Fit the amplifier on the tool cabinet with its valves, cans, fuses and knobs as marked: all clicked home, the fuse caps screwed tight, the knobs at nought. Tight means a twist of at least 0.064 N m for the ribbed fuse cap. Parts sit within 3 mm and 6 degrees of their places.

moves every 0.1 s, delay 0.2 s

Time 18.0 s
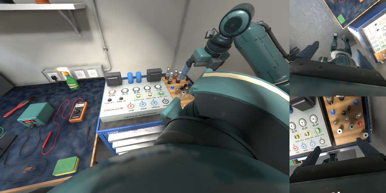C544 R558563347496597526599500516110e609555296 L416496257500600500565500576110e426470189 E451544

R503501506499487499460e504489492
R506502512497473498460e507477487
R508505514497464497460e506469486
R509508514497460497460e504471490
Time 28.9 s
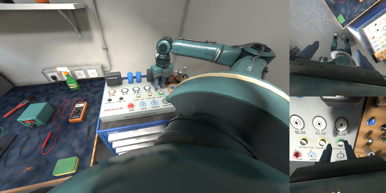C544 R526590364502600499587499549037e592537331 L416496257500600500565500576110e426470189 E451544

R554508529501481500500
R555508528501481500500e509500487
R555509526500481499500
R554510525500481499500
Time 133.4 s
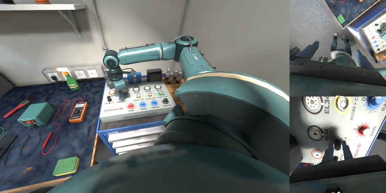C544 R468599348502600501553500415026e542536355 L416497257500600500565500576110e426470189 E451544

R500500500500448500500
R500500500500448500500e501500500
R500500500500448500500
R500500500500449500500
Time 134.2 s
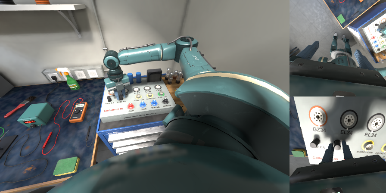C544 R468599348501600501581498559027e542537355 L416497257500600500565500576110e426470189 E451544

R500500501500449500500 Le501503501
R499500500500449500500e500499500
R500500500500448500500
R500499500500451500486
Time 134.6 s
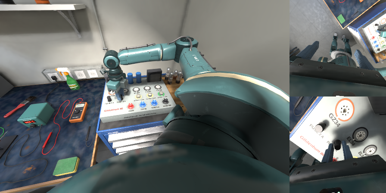C544 R468599348502600500526499597027e542537356 L415497257500600500565500576110e426470189 E451544

R500501500500470500500
R500500500500489500500
hold
R500500500500504500500
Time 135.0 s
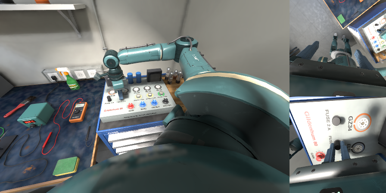C544 R468599348502600500462500592017e542537356 L416496257500600500565500576110e426470189 E451544

R500501500500522500500e501498500
R500501500500541500500
R500502500500550500500
R500502500500551500500e500500500
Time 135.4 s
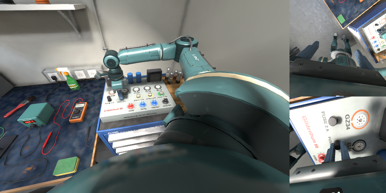C544 R468599348502600500483500599017e542536356 L416497257500600500565500576110e426470189 E451544

R500503500500552500500
R500503500500552500500
R500504500500552500500e500500500
R500504500500552500500e500499500
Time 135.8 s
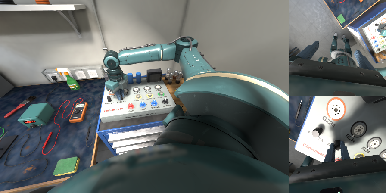C544 R468599348501600501557499582017e542537356 L416497257500600500565500576110e426470189 E451544

R500504500500551500500e500500500
R500504500499552500500e500501500
R500504500499552500500
R501504500499552500500
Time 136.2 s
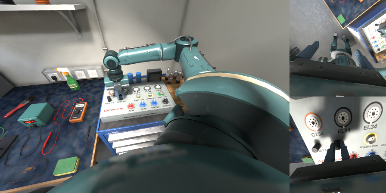C544 R468599348501600501598498519017e542536356 L416497257500600500565500576110e426470189 E451544

R501504499499553500500e501500500
R500504499500552500500e499498500 Le501502501
R500503500500552499500e499499500
R501503500499549500500
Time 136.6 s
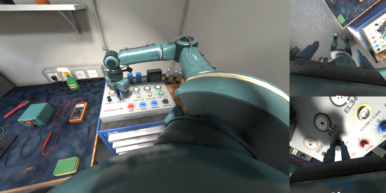C544 R468600348501600501583499445018e542536356 L416497257500600500565500576110e426470189 E451544

R501503500500531500500
R501502500500511500500
R501502500500502500500
hold
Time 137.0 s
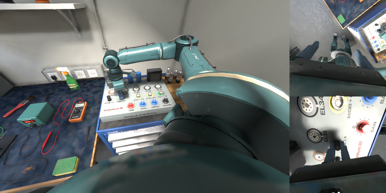C544 R468599348502600501541500409017e542535356 L416496257500600500565500576110e426470189 E451544

R501502500500500500514
R501501500
R500499500
hold
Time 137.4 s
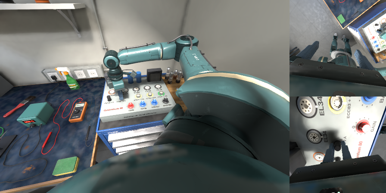C544 R468599348501600501540500409026e542535355 L416496257500600500565500576110e426470189 E451544

R500498500
R500490500
R503482501500499500500
R513482503500493500500
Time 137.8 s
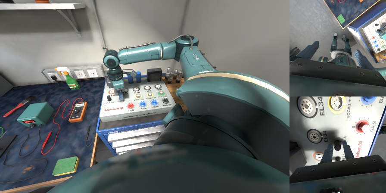C544 R468598348501600501541500409031e542535355 L416496257500600500565500576110e426470189 E451544

R525486506500486500504
R539491509500476500500
R551495512500467499500
R557497514500464499500
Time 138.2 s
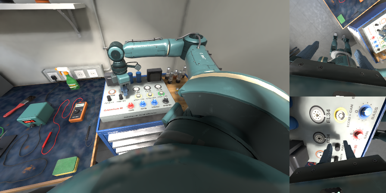C544 R476591350501600501554500416035e548534355 L416496257500600500565500576110e426470189 E451544

R560499514500463500500
R559501514500463500500
R559502515500462499500
R559503515500462499500
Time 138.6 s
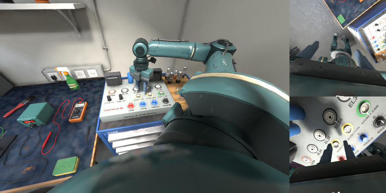C544 R497590355501600501586499449035e572537347 L416496257500600500565500576110e426470189 E451544

R560503514500463499500e538512463
R560504514500463499500e534513463
R558505514500463500500e527512465
R554505513500466500500
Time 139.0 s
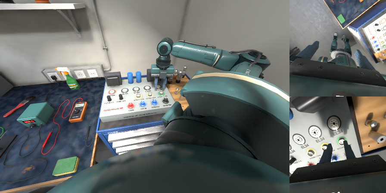C544 R526591362501600500599499510035e591542332 L416496257500600500565500576110e426470189 E451544

R548505512501470499500
R537505509501479499500
R524505506500489499500
R512503503500495499500
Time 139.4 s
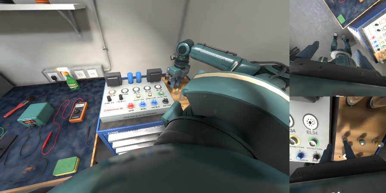C544 R549594368501600500584499554035e602547317 L416496257500600500565500576110e426470189 E451544

R503501501
hold
hold
hold
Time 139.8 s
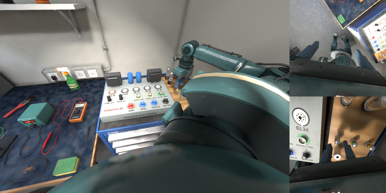C544 R553595369502600499580499560035e603547314 L416496257500600500565500576110e426470189 E451544

R499508500
R499515500
R500519500e500504499
R500519500
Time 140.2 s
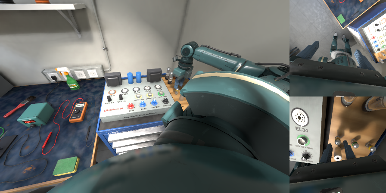C544 R553597369502600499580499560035e603547314 L416496257500600500565500576110e426470189 E451544

R500517500
R500514500
R500508500
hold
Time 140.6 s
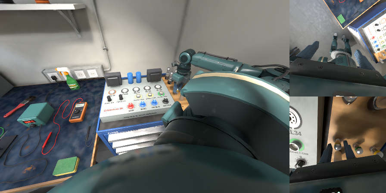C544 R553605369502600499580499560035e603547314 L416496257500600500565500576110e426470189 E451544

hold
R500499500500500500465
hold
R500500500
